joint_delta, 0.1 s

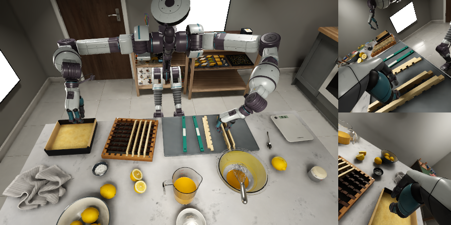R joints 119 89 -81 113 73 -68 35, 649 -539 179, 0 -1 -100, 99 -14 0, 15, tips 21 40 153, 30 75 154, 6 76 155. L joints 138 56 -124 95 -43 57 106, 698 271 50, 0 0 -100, 3 100 0, 15, tips 22 -40 154, 30 -75 154, 6 -75 155. Torso joints 424. Base. Camera 1414 -140 913, -71 8 -70, 10 99 0

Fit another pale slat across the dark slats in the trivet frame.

R500500500500500500500499t500500500i500500500 L500500500500500500500499t500500500i500501500m500500500 B500500500
